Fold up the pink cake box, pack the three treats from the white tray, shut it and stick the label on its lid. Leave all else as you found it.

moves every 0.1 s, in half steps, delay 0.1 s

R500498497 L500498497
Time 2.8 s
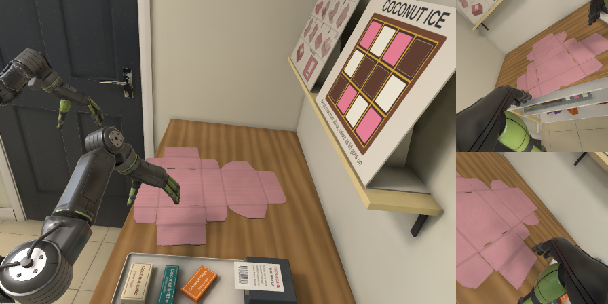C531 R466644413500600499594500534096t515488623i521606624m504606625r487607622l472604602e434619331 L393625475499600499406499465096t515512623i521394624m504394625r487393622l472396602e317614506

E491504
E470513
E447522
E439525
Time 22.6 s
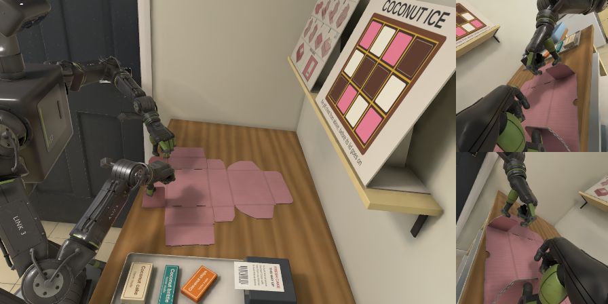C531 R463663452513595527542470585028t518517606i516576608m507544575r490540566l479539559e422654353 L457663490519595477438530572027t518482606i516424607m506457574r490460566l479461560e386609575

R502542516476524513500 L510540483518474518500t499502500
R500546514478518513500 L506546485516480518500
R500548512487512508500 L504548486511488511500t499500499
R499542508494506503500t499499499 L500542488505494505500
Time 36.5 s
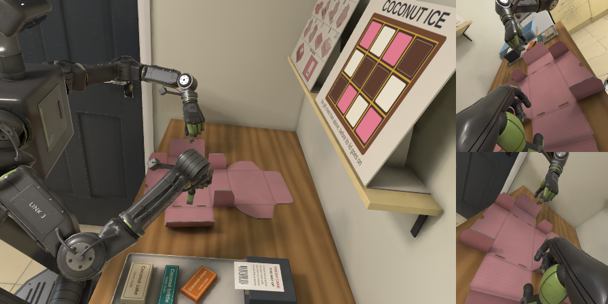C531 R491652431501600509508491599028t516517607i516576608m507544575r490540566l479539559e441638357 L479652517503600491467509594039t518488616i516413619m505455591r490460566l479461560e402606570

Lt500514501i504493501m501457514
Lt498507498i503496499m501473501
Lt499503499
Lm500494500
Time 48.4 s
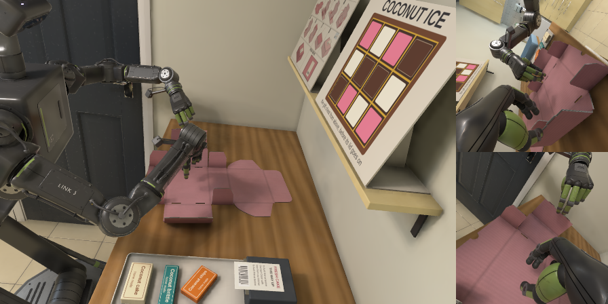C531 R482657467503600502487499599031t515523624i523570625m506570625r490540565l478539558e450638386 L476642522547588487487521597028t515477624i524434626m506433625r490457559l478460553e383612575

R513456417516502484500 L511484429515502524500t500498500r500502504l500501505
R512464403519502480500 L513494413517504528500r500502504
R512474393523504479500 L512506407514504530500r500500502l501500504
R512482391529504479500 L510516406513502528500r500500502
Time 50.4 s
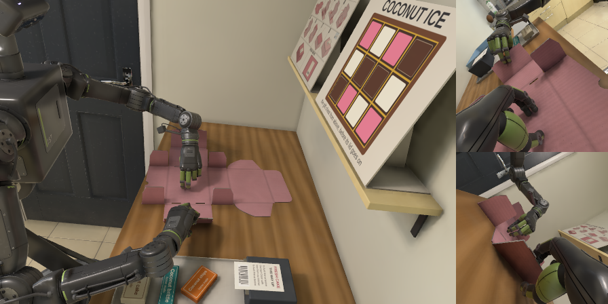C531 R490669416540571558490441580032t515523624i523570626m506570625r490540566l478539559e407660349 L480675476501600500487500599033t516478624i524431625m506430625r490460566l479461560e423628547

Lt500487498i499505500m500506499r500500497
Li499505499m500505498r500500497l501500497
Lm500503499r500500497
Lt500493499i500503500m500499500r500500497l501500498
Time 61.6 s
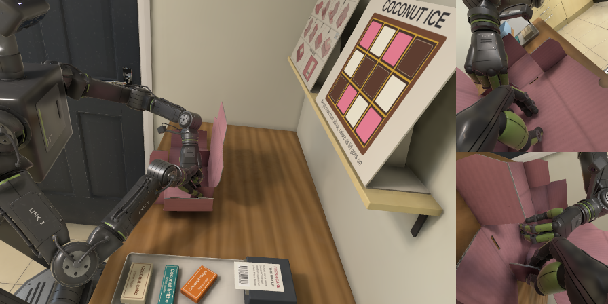C531 R495667450563577508489499599000t511539624i522551624m506551625r490543556l478542551e433651362 L480675476501600500487500599025t516473623i524434625m506431625r490460565l478460558e423627547

R502518496497502510500 L496522503
R505516495495502522500 L495510505
R507514495494500531500 L495494509500502502500
R505514495495500526500 L494464517500504500500
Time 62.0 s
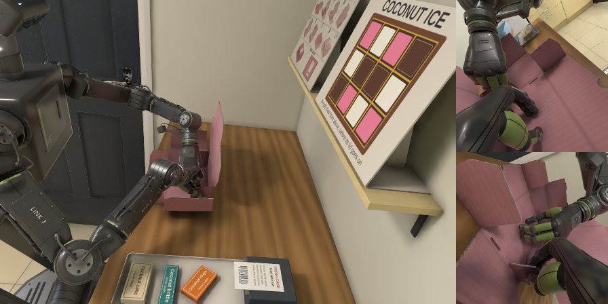C531 R495668450554584507489499599000t512540624i522551624m506551624r490543556l478542551e436649364 L480675477500600500488500599027t515474624i524432625m506431625r490460565l478460558e422627548

L489434525501502494500
R501516496 L474428531502502484500t500502500i500499500m500499500r500500502l500500501
L459440539503502474500
L450448548503502464500r500500501
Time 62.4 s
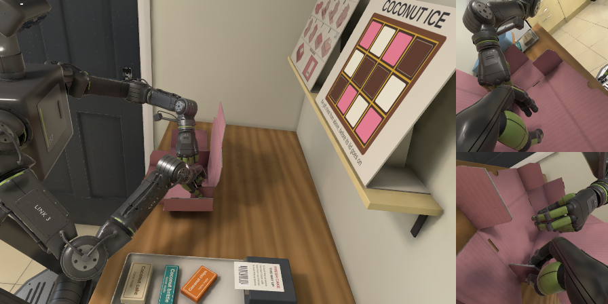C531 R495668450551586507489499599000t512540624i522552624m506551624r490543556l478542551e437648364 L477663483508600501489500599030t515476624i524431625m506430625r490460566l478460559e419623553

Rt511530486 L441456553503500458500
L434464556504500452500
R501516494 L432468558504500450500
L437476551504500456500
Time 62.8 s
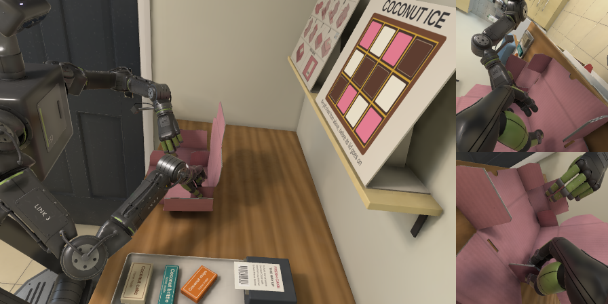C531 R495668450551586506489499599000t512539624i522552624m506551624r490543556l478542551e437648364 L465654495540591504489500599031t515476624i524430625m506430625r490460566l478460559e399618569

L446486542505500462500
L462502529504502472500
L475518519502502482500
L489532509501500492500
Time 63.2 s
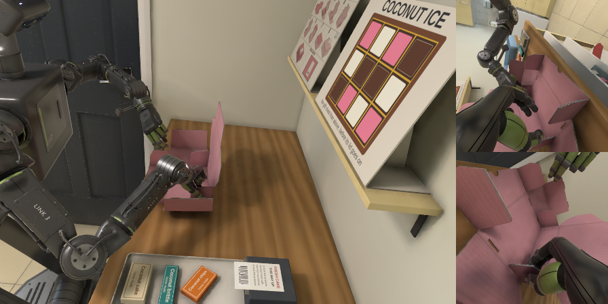C531 R495668450551586506489499599000t512539624i522552624m506551624r490543556l478542551e437648364 L455653504563577506490500599031t515476624i524430625m506430625r490460566l478460559e373607577

L498542500500500498500
L500546498
L500540498
L500524498
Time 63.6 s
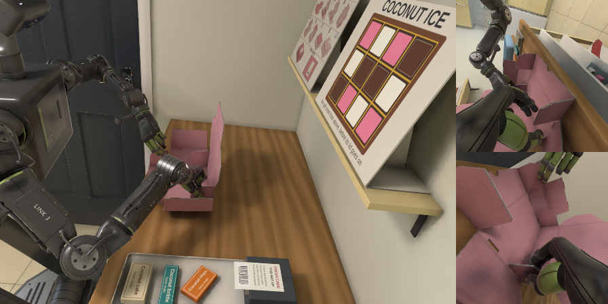C531 R495668450551586506489499599000t513539624i522552624m506551624r490543556l478542551e437648364 L455661504564577506490500599031t515476624i524430625m506430625r490460566l478460559e372609577

hold
hold
Rt512530485
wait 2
L502498496
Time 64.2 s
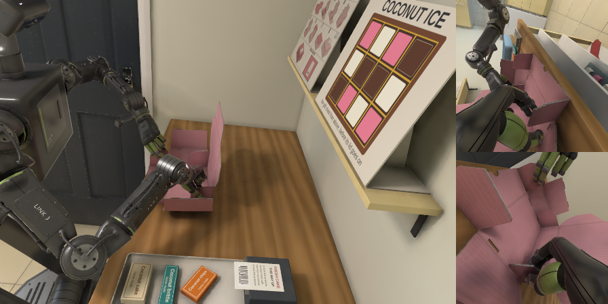C531 R495668450551586506489499599000t513539624i522552624m506551624r490543556l478542551e437648364 L455663504564577506490500599031t515476624i524430625m506430625r490460566l478460559e372610577

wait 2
L500498498t500499500i500501500m500501500
Lt500495500i500505500m500505500
hold
Lt500496500i500505500m500505500
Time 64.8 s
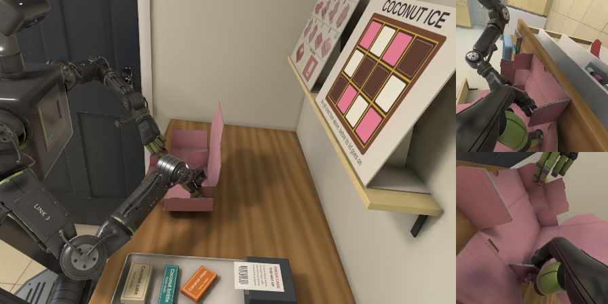C531 R495668450551586506489499599000t513539624i522552624m506551624r490543556l478542551e437648364 L455663504564577506490500599028t515475624i524432625m506431625r490460566l478460559e373610577

Lt500496500i500505500m500505500
Lt500496500i500505500m500505500
Lt500496500i500505500m500505500
Lt500496500i500506500m500505500
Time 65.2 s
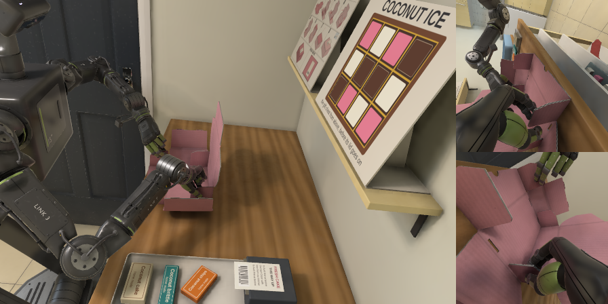C531 R495668450551586506489499599000t513539624i522552624m506551624r490543556l478542551e437648364 L455663504564577506490500599016t515469624i524438626m506438625r490460566l478460559e373610577

Lt500496500i500506500m500505500
Lt500496500i500506500m500505500
Ri499491496m498483491 Lt500496500i500506500m500505500
Lt500496500m500505500
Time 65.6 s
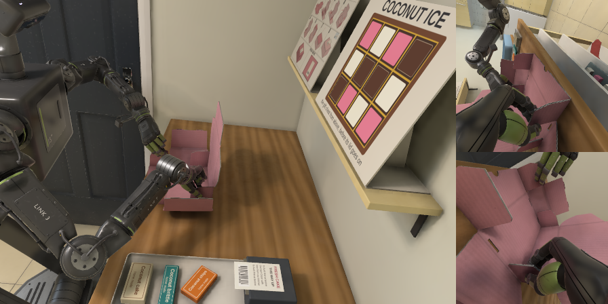C531 R495668450551586506489499599000t513539624i522552624m506551624r490543556l478542551e437648364 L455663504564577506490500599004t515464624i524445626m506444626r490460566l478460559e373610577

Lt500499500m500502500
Rt512531485i499491496m498482490 Lt501488496i498507497m500505497r500500498l501500499
Lt503476490i496512495m499509494r500500497l501500498
Lt504469485i495515492m499512492r500500497l501500497
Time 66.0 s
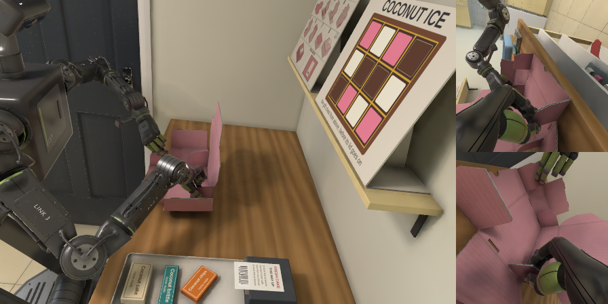C531 R495668450551586506489499599000t514539624i522552624m506551624r490543556l478542551e437648364 L455663504564577506490500599000t515462624i524448626m506449625r490460565l479460559e373610577

Rm499484491 Lt504471486r500500497
L510500499500500514500t504471486i497517492m499513493r500500497l500500498
L524500501498498534500r500500497l500500498
L534498500496500548500i499517493r500500497l500499498
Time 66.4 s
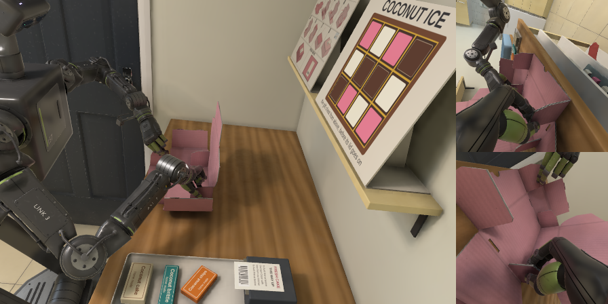C531 R495668450551586506489499599000t514539624i523552624m506551624r490543556l478542551e437648364 L456663504558581506490500599000t514461624i520449625m508449624r490460561l479460555e374611577

L536502501495500554500e581520480
L536508503495500556500i498515493r500499497l500499498
L538514505497500556500
L538520503495500552500
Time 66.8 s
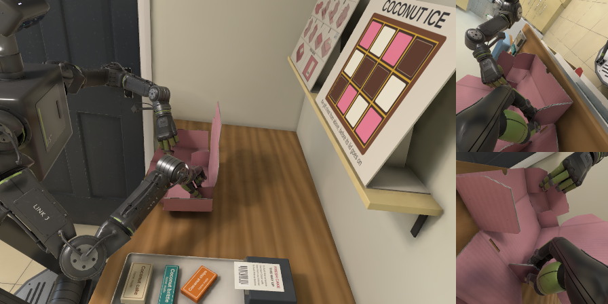C531 R495668450551586506489499599000t514539624i523552624m506551624r490543556l478542551e437648364 L462662505524597502490501599000t515461624i521449625m508450624r490459558l479459553e390615573

L536526503497500542500i500516493r499499499l500499498
L532532502499500526500
L526538503503500506500
L518544502503500490500r500499499
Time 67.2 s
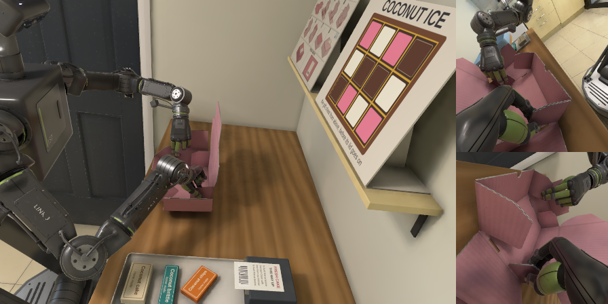C531 R495668450551586506489499599000t514540624i523552624m506551624r490543556l478542551e437648364 L469664505501600499489501599000t515462624i523450625m508450624r490458557l478458551e404618566

L514548504504500480500
L509552505505500474500
L506554503505500472500
L500544502503502478500
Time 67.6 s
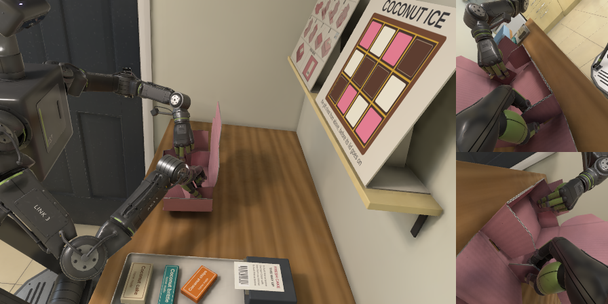C531 R495668450551586506489499599000t514540624i523552624m506551624r490543556l478542551e437648364 L474670505517598501489501599000t513462624i524450625m508450625r490458556l478458551e403620566

hold
L494516503502500498500
hold
L492514501
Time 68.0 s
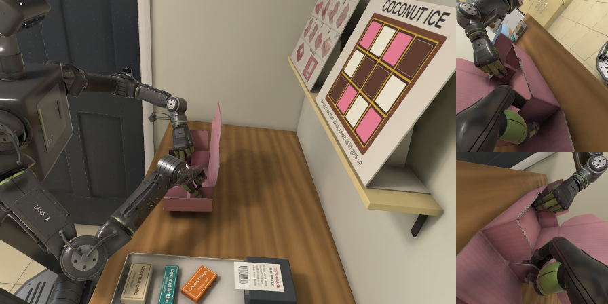C531 R495668450551586506489499599000t514540624i523552624m506551624r490543556l478542551e437648364 L475672505524597502489501599000t513462624i524450625m509450625r490458556l478458551e400622567

R502514496498502502500
R501516494503502488500
R497516492507500473500 Lt507470486r500499500
R495518489511498463500
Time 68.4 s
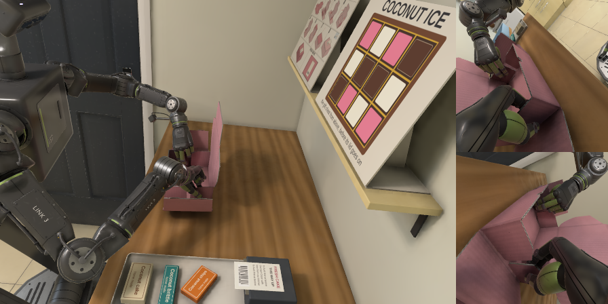C531 R495668450557582508489498599000t514540624i523552624m506551624r490543556l478542551e435649363 L475673506524597502489501599000t513462624i524450625m509450625r490458556l478458551e400622567

R495516491511498459500
R497514490511500457500
R499512492513500459500
R499510492510500471500t512530485i499492496m499482489
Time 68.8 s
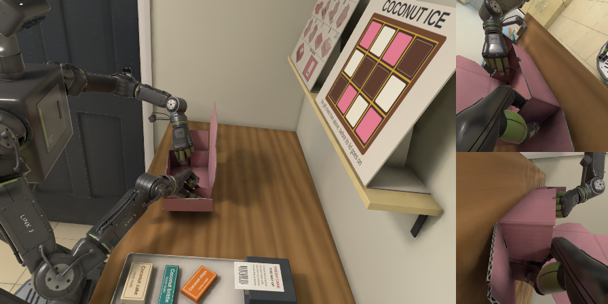C531 R494669449579560516485492599000t514540624i523552624m506553626r490543556l478542551e424655357 L475673505524597502489501599000t513462624i524450625m509450625r490457556l478458551e400622567

hold
Rt511529485i498492497m499480488
hold
Lt506474489i496513494m497511493
Lt503489497i498506498m498505498
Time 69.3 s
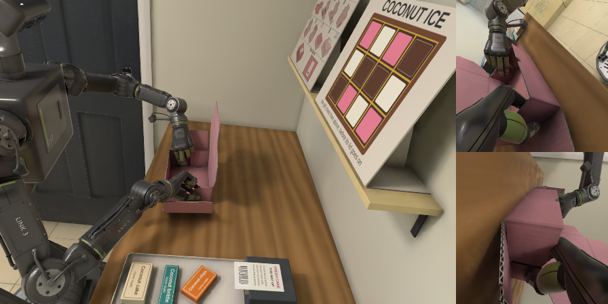C531 R494668449583553519484490598000t515541624i523552624m506553626r490543556l478542551e420657355 L475673506524597502489501599000t513462624i524450626m509449625r490457556l478458551e400622567

L494508501t500501500i500499500m500499500
L494506499t500503500i501497500m500497500
L494500499t500504500i501493501m501495500
L494476499t501512500i501483500m501484500r500502504l500501503
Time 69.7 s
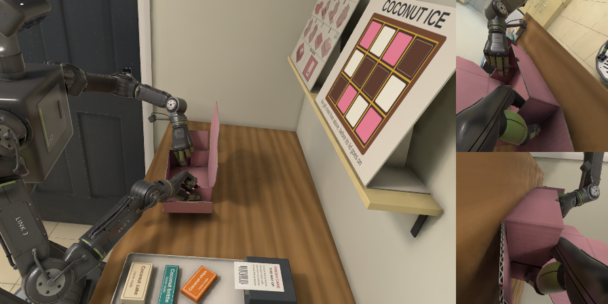C531 R494668449583553519484490598000t515541624i523552625m506553626r490543556l478542551e420657355 L475673506524597502489500599002t513465624i523449626m509448625r490457556l478458551e400622567

L496444499t502527499i501467497m500477500
L500424502t502520499i500475497m499479500r500502507l501502506
L499422504500500498500t501509500i500486499m498487500l500501503e503468508
Rt510528486m499480487 L504426515498498498500i500498501m498495500r500500503l500500503e499468510
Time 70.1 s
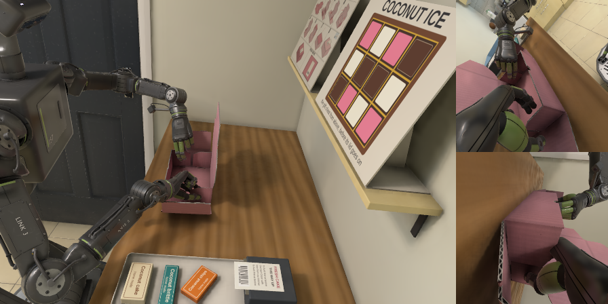C531 R494668449583553518484490598000t515541624i523553625m505553626r490543556l478542551e420657355 L474661506524597502489500599051t515488624i524420624m509424625r490459562l478460556e400619568

L509430527497498496500r500500502l500500502
L513438540493496493500r500500502
L516444552491496491500
Rm498479486 L519448561491494489500r500500501l501500501
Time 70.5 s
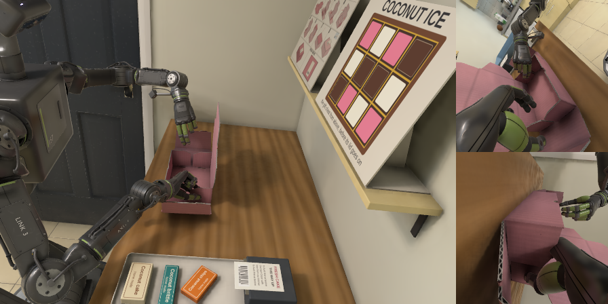C531 R494668449583553518484490598000t515541624i523553625m506553626r490543556l478542551e420657355 L477647513528596499487505599051t515486625i524420625m507421625r490459565l478460558e399613570

L522452565492494487500
L514466546495496491500
Ll500501501
Rt509527487 L500496500
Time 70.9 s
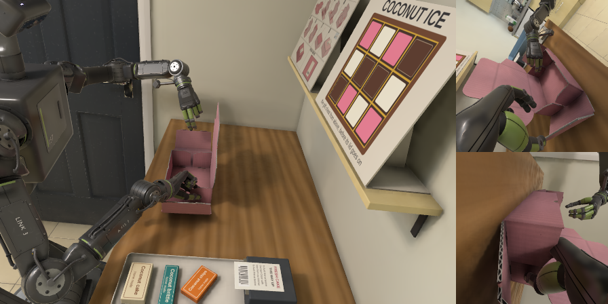C531 R494668449583553518484490598000t516541624i523553625m507553626r490543556l478542551e420657355 L480639524535593495485510598051t515486625i524420625m507421625r490459566l479460559e394611572

hold
hold
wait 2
L497498496
hold
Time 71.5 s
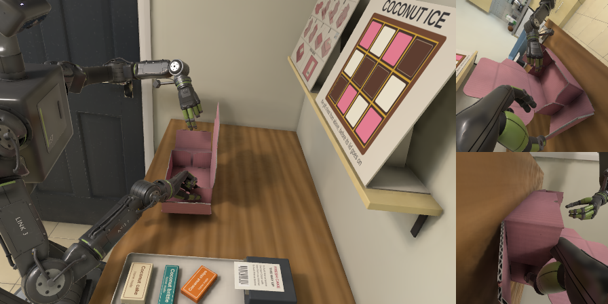C531 R494668449583553518484490598000t515541624i523553625m507553626r490543556l478542551e420657355 L480639524535594496485510598051t515486625i524420625m507421625r490459566l479461560e394611572

hold
hold
L503506541495502493500
L508514580491504489500
L509522586489504489500
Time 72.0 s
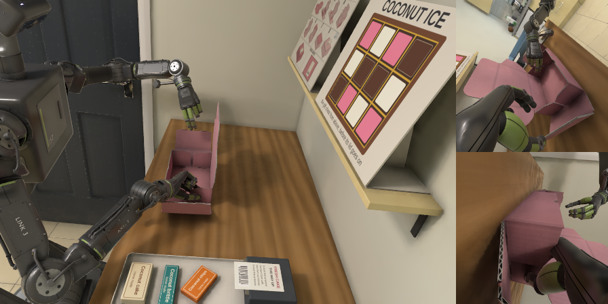C531 R494668449583553519484490598000t515541624i523553625m507553626r490543556l478542551e420657355 L481639527537593494486512598051t515486625i524420625m507421625r490459566l479461560e393611573

L508532566489502489500
L505546537487502492500e488512500
L503556510482502496500e492518497
Rt508527487i499492496m498479485 L501558492478500497500e499534492
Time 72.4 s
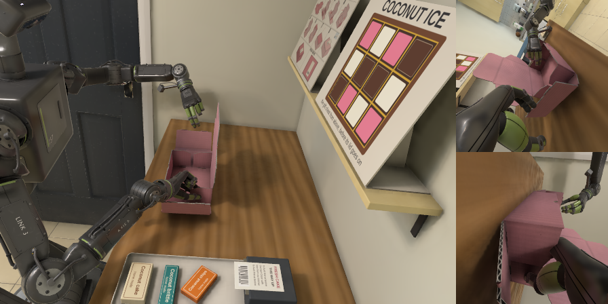C531 R494668449583553518484490598000t516541624i523553625m506553626r490543556l478542551e420657355 L483647542544589485489522597051t515486625i524420625m507421625r490459566l479461560e389614573

L501560480476500499500e503540488
L504550468470502500500
Ri498493497 L506542456464504501500m499499500
L506534452459506505500
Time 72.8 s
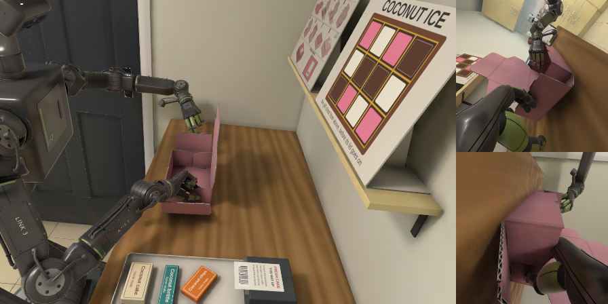C531 R494668449583553518484490598000t515541624i525553624m506552626r490543556l478542551e420657355 L483659538544584468490540591051t515486625i524420625m507421625r490459566l479461560e390621571

L507530448455508506500
L505518446453510508500e537566450
L501510442455512508500e536570442
L501492442459510505500e523562446
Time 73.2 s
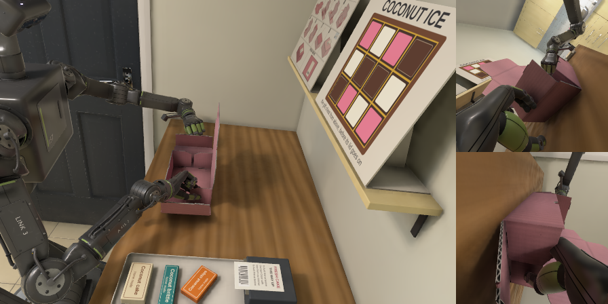C531 R494668449583553518484490598000t516541624i524554625m506552626r490543556l478542551e420657355 L485665527539570440492567574050t515486625i523422625m506420625r490459566l479461560e396634563

Rt507526488 L501474446466504502500i500498500e509552457
L499466447476502499500e499544464
L499464447486500498500i500497500e494536471
L501472448504500501500
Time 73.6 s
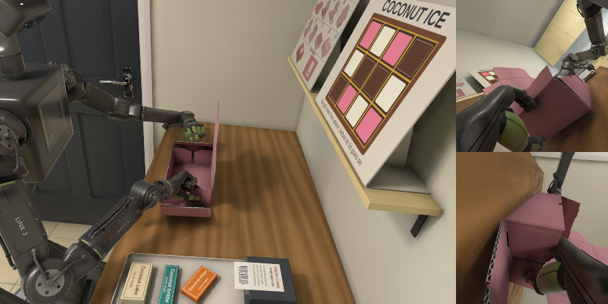C531 R494668449583553518484490598000t516541624i525555625m506551625r490543556l478542551e419657355 L485660513535552422494585553050t515486625i523422625m506420625r490459566l479461560e398647552

Ri497490496 L503480448524500501500
R500510500498500498500 L502492454542500503500i501494501
Rt505527487i497488496m499483488 L503504458552500507500i502490502
L503512462556500507500i502485503m501499501
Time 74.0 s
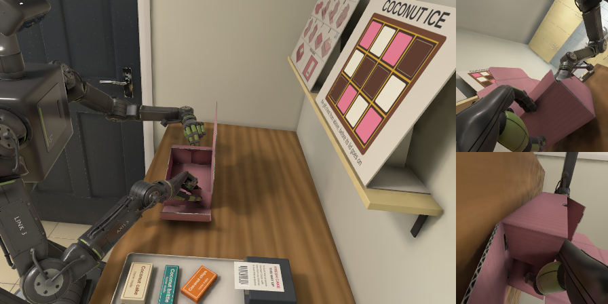C531 R495668448584552517485492599000t517539624i524555625m506549624r490543556l478542551e419657354 L485656507534563430493576565045t515486625i523430623m506422624r490459566l479461560e397645555

Rt502532485i497485494m499489493 L505514464558500505500i502482503m501496503
L505516464558500505500i502478502
L502516466558498503500i501474502m500490504
L502516466556498501500i501470501m500487504
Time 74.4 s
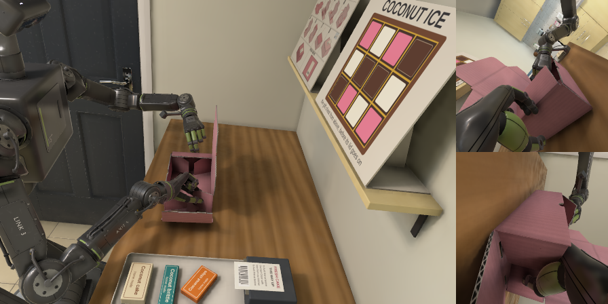C531 R496668446585551515487493599001t515534625i524553625m506546623r490543556l478542551e419657354 L486658504531586460490544589039t515486625i523435624m506428622r490459566l479461560e400636560

L500524470555498499500i501467501m500485505
L502530472536498501500i501464500m501483505e523482497
R504502499500500500500 L504502499492500501500t500495500i502466500m501487506e496506499
Li502464500m501486506
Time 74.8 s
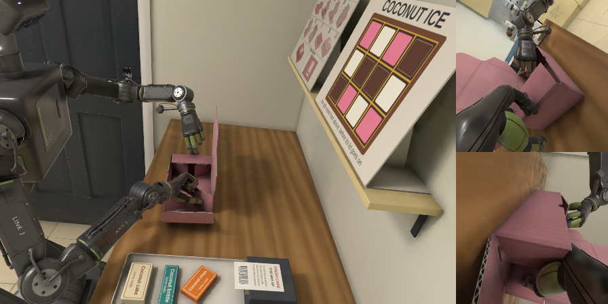C531 R495668446585551515487493599001t515532626i524551624m507546623r490543556l478542551e419657355 L485657503534594491489513599039t515486625i522435624m506429623r490459566l479461560e405628562

L507506495494500501500i502470498
hold
Li501477498m500498501
Li501479498m500499500
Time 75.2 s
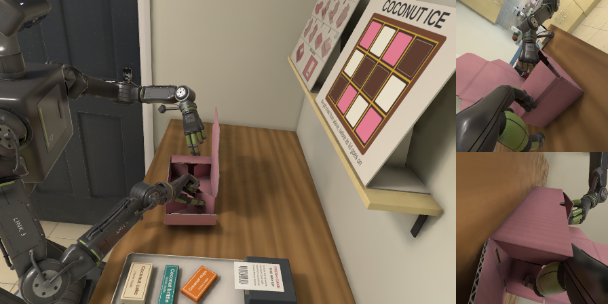C531 R497668445585551513489494599001t515533626i524551624m507546623r490543556l478542551e418658354 L486657504533593483490521597047t515481625i524421626m507418628r490459566l479461560e403630561

L498504488496498501500i501480498m500501500
L493502493476494501500m500502499
L491500495458490501500i501481499m500503499
L494500485452494500500i500482499m500504499
